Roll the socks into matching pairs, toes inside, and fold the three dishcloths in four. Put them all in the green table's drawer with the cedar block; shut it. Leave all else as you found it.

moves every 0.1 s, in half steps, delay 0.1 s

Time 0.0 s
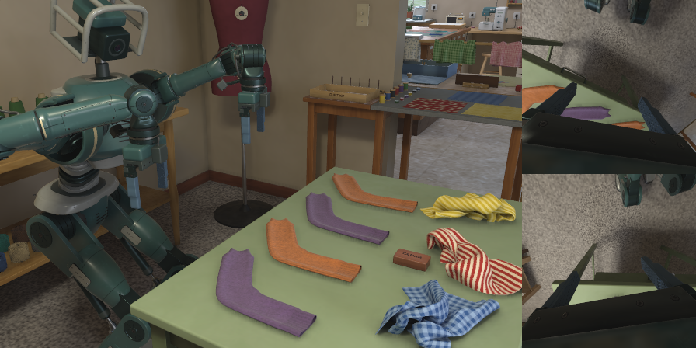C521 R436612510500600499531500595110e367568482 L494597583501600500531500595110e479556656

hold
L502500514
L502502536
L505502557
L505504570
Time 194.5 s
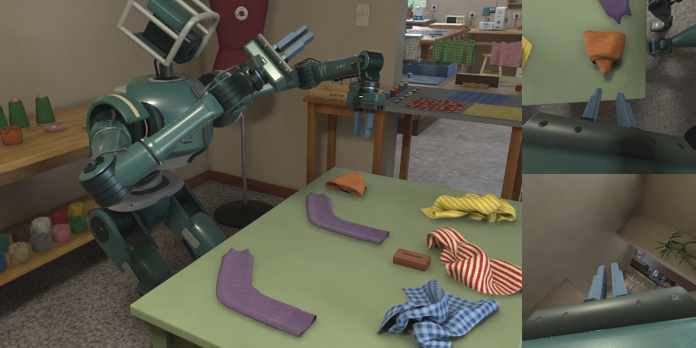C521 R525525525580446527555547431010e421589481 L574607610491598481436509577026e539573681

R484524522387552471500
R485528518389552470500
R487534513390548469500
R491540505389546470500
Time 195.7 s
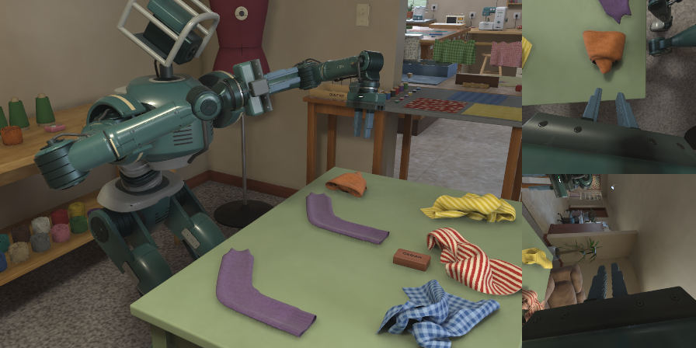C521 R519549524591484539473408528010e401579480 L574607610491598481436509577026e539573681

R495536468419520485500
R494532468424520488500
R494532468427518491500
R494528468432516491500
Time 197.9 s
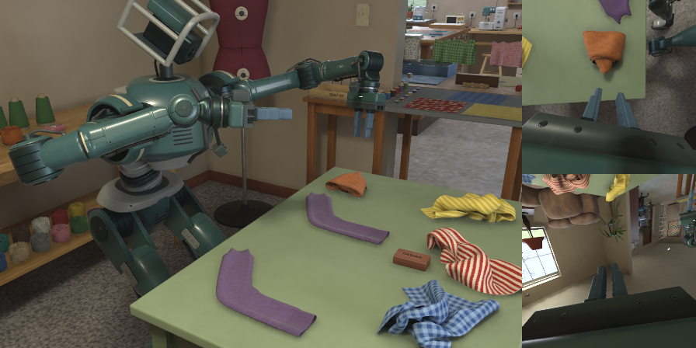C521 R515564505599507515484511598010e389578480 L574607610491598481436509577026e538573680

B500480500
B500475500
R500500500 B500471500
B500468500
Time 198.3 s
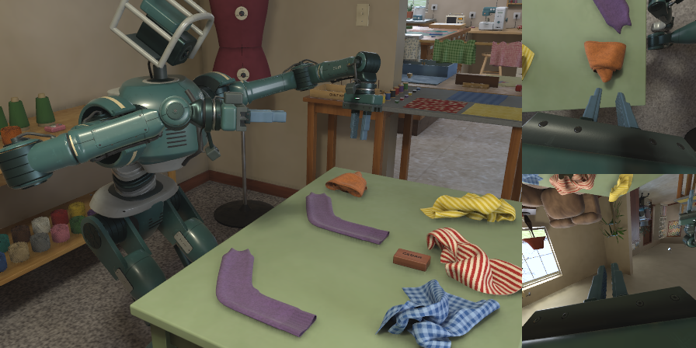C521 R510564498599507515484511598010e384578472 L569607602491598481436509577026e533573672

B500465500
B500464500
B500463500
B500464500
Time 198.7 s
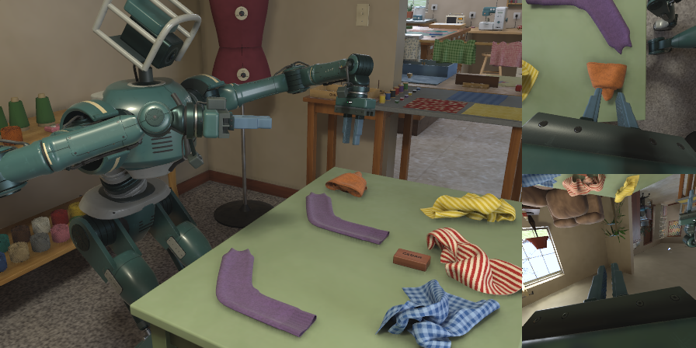C521 R502564485599507515484511598010e376578459 L561607590491598481436509577026e525573659

B500466499
B500468499
B500472500
B500477500
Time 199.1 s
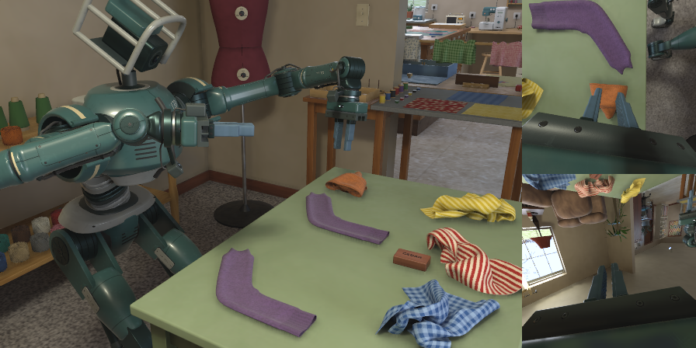C521 R494564473599507515484511598010e368578448 L553607578491598481436509577026e518573648

B500482500
B500488500
hold
hold
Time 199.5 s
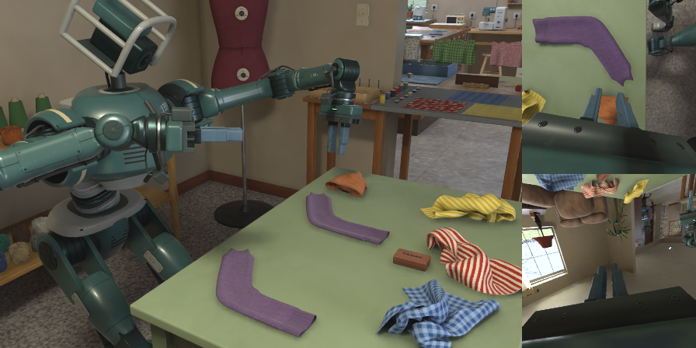C521 R491564467599507515484511598010e365578443 L549607572491598481436509577026e514573643

hold
hold
hold
L485502480501508497500
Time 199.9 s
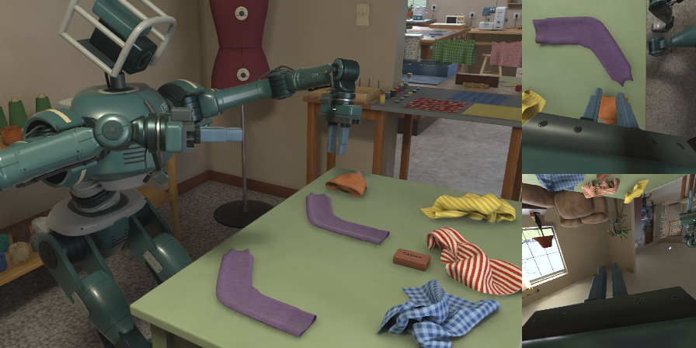C521 R491564468599507515484511598010e365578444 L549607572491598481436509577026e515573643

L467506458501516496500
L452508440502522493500
L446508434502522493500
L441508427502520493500
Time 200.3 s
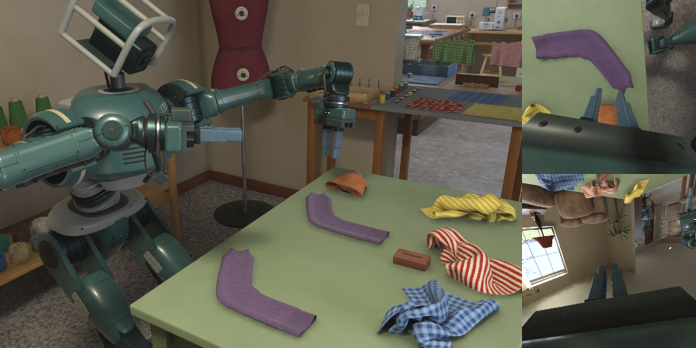C521 R491564468599507515484511598010e365578443 L542608563493598483446510584026e516573637

L437510420500520494500
L434510417501522496500e511490439
L435510419501522496500e508486436
L438512422502520493500
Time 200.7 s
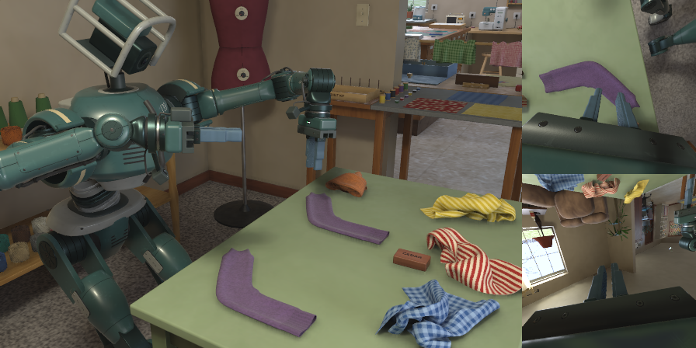C521 R491564468599507515484511598010e365578443 L529610546495599485460511591026e519571625

L439514426502520493500
L440516429501518496500
L443518431501516497500
L443524433501516497500
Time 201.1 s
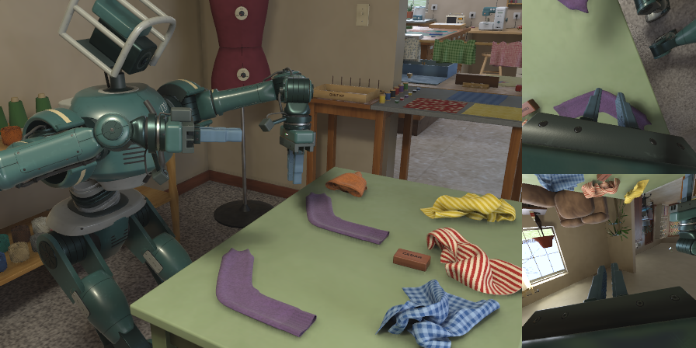C521 R491564468599507515484511598010e365578443 L516613531497599487474511596026e519570610

L442528433501516497500
L440530434501514497500
L439532432501514497500e483504424
L442534435501514497500e480506429
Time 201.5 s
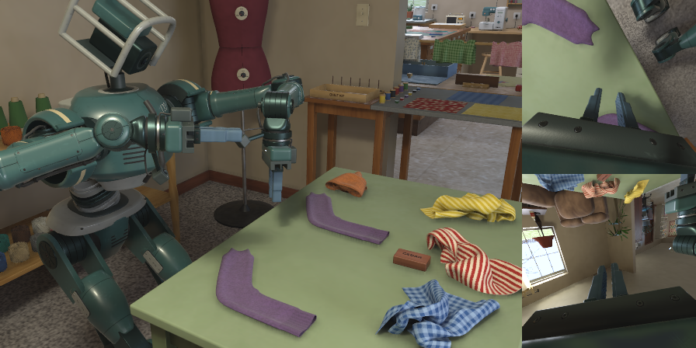C521 R491564468599507515484511598010e365578443 L504619517498599489484510598026e517571594

L445534438501516497500e477508432
L450530445499516498500
L453528448501514496500
L459524455501514496500
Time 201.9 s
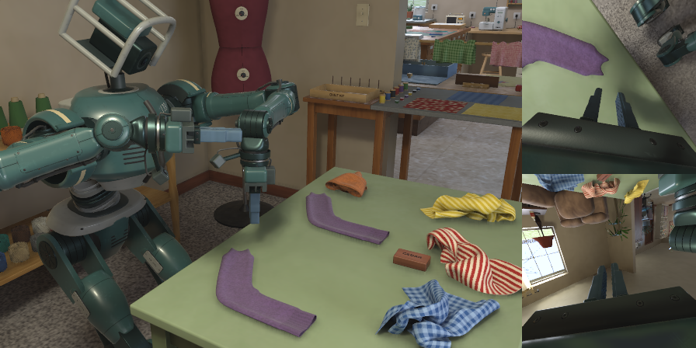C521 R491564468599507515484511598010e365579443 L492626504498600490496510599026e511573580

L464520462501514497500
L480512477
L493504492500504500500
hold
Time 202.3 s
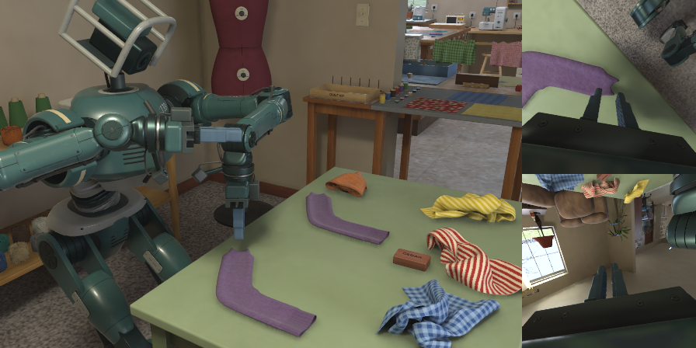C521 R491564468599507515484511598010e365579443 L486629497500600492503508600026e508575574

hold
hold
hold
L500512500500500500503
L502526499
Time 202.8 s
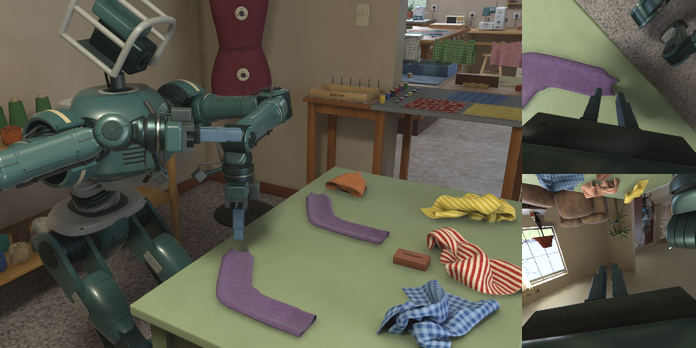C521 R491564468599507515484511598010e365579443 L487630497500600491504509600027e508575574

L501536497
L499538498
L499534498
L500528500
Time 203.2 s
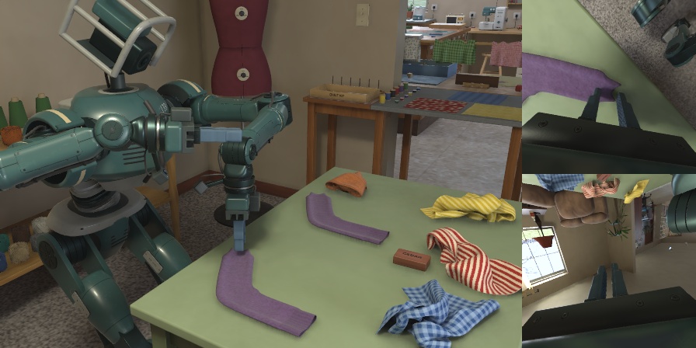C521 R491564468599507515484511598010e365579443 L487637497500600492504508600029e508579573

L500518500
L500510500
L502506499
L502506499500500500492
hold
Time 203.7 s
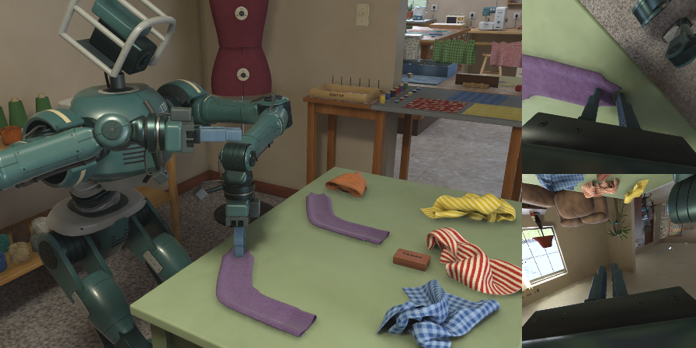C521 R491564468599507515484511598010e365578443 L487639497500600492504508600029e508580573

L501506497
hold
L501506497498500501493
hold
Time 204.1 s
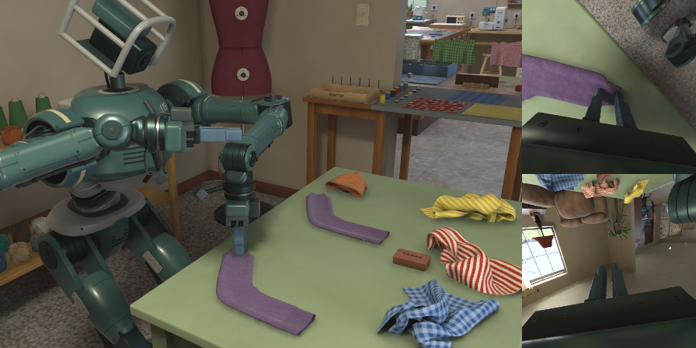C521 R491564468599507515484511598010e365579443 L487639497500600492504508600018e508580573

L500508500500500500497
hold
L500508500500500500497
hold
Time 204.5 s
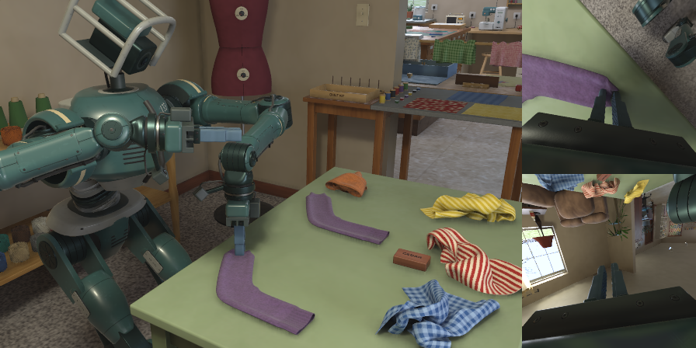C521 R491564468599507515484511598010e365579443 L487639497500600491504509600009e508580573

L501508502500500500497
hold
L501508502502500499506
hold
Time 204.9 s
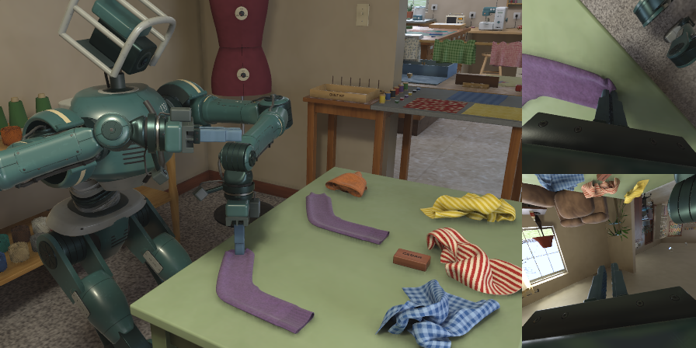C521 R491564468599507515484511598010e365579443 L487639497500600490504510599003e508580574

hold
L500508500503500501497
hold
hold
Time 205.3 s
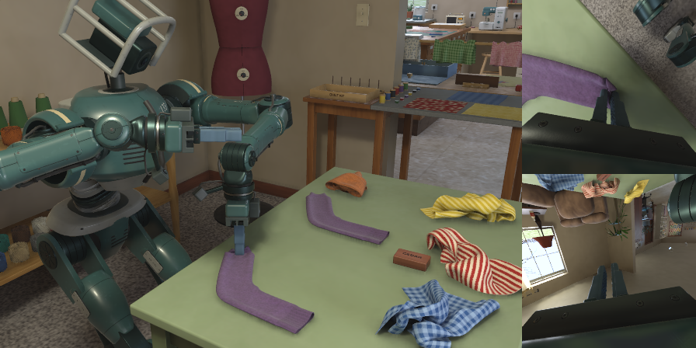C521 R491564468599507515484511598010e365579443 L487639497500600491504509600003e508580573

hold
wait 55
L503492501
L504474499
L504456494500500500500
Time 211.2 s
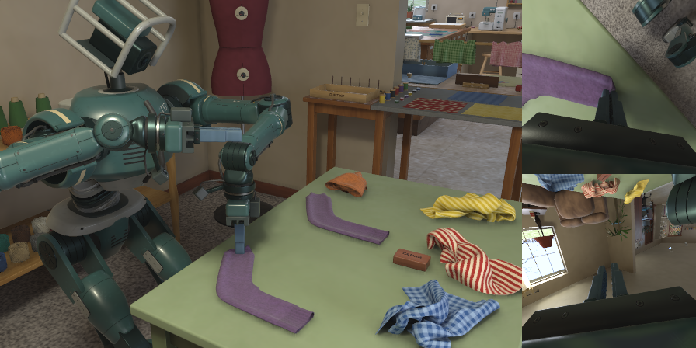C521 R491564468599507515484511598010e365579443 L487637496500600492504508600002e508579573

L504448492
L504452492
L503462495
L501476497
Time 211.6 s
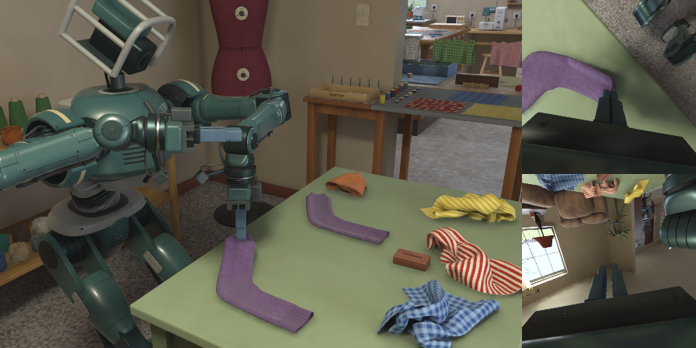C521 R491564468599507515484511598010e365579443 L488627495500600491504509600002e507574573

hold
hold
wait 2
L513482500499502498500
L528462501497506497500
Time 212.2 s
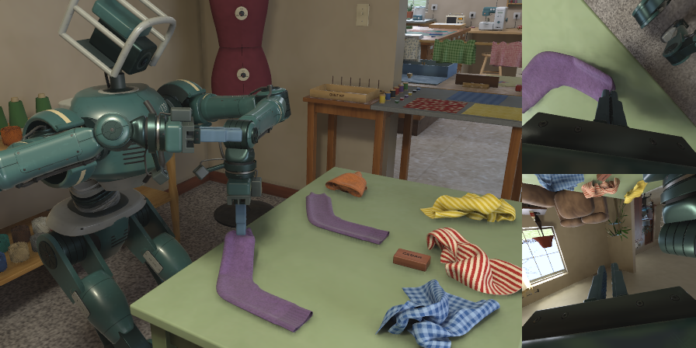C521 R491564468599507515484511598010e365579443 L489625495500600491504509600002e507573573

L540446501497508497500
L544442500497508497500
L547436501497506497500
L550430504496506495500
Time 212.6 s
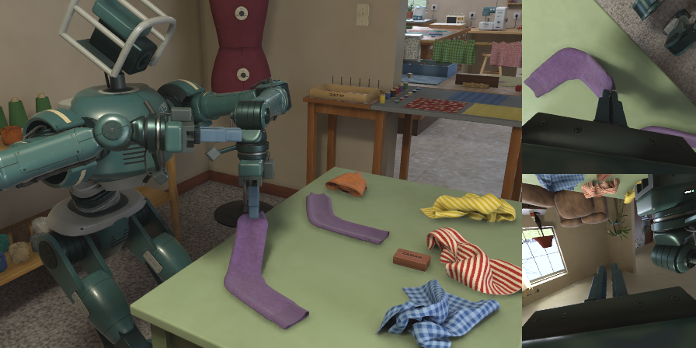C521 R491564468599507515484511598010e365579443 L498613495502599489510511599002e507568575

L551430508496506495500
L551434512497506497500
L551436519
L553434524500500500500
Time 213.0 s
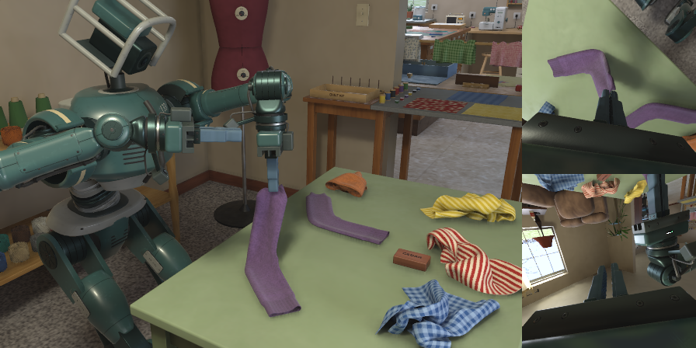C521 R491564468599507515484511598010e365579443 L508599498504599487514513598002e507562578

L557430531500496500500
L559428537
L559434543500496500500
L558442548
